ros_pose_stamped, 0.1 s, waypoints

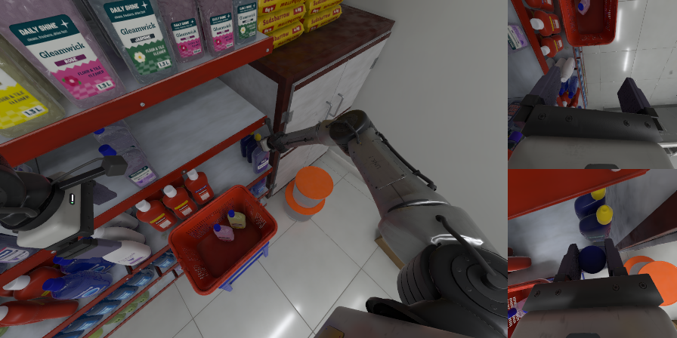R 659 -484 252, 72 -8 -69, -11 -99 0, 39. L 465 101 642, -3 -15 -99, -97 25 -1, 94. Base. Camera 212 -45 977, 41 -35 -84, -65 -76 0
right_pose: {position: {x: 0.6585, y: -0.4842, z: 0.2517}, orientation: {x: 0.918, y: -0.049, z: 0.393, w: 0.021}}
right_gripper: {position: 0.0390}
left_pose: {position: {x: 0.4649, y: 0.1008, z: 0.6423}, orientation: {x: 0.611, y: -0.788, z: 0.049, w: 0.056}}
left_gripper: {position: 0.0940}
base: {forward: 0.0000, left: 0.0000, turn_left: 0.000}

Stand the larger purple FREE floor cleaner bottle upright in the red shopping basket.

right_pose: {position: {x: 0.6559, y: -0.4837, z: 0.2710}, orientation: {x: 0.916, y: -0.056, z: 0.396, w: 0.023}}
right_gripper: {position: 0.0296}
left_pose: {position: {x: 0.4660, y: 0.0996, z: 0.6433}, orientation: {x: 0.611, y: -0.788, z: 0.050, w: 0.055}}
base: {forward: 0.0001, left: -0.0005, turn_left: 0.000}
